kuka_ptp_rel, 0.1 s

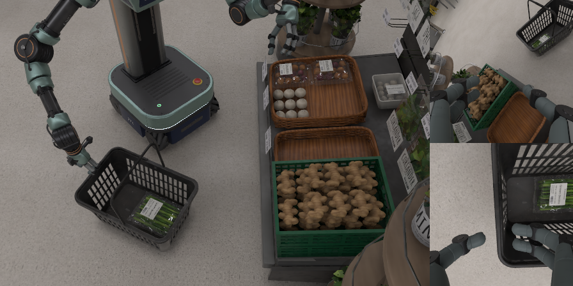R joints -24 54 77 64 -61 -36, 262 -558 293, -3 8 -100, 93 37 0, 35, tips 0 -30 130, 12 22 131, -12 23 130. L joints 40 2 101 44 -108 6, 607 100 731, 35 -63 -69, -83 14 -55, 66, tips 0 42 145, 12 -40 146, -12 -41 146. Torso joints 343. Camera 1207 -743 1556, -44 41 -80, 67 74 0

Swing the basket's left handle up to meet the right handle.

R: PTP_REL {A1 -0.13, A2 0.05, A3 0.10, A4 0.03, A5 0.07, A6 0.07}
R: GRIP(29.0)
L: GRIP(66.2)
